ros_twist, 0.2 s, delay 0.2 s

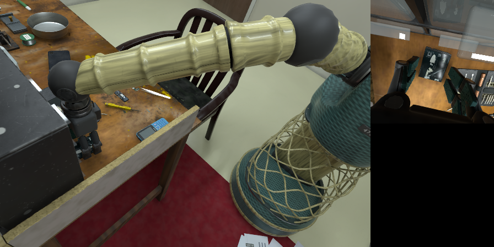R 887 -600 27, 0 0 -100, -12 -99 0, 68. Camera 1042 -231 616, -57 -30 -76, -67 71 21

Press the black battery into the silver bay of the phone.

twist: {linear: {x: -0.001, y: 0.001, z: -0.028}, angular: {x: 0.01, y: 0.00, z: 0.04}}
gripper: {position: 0.067}
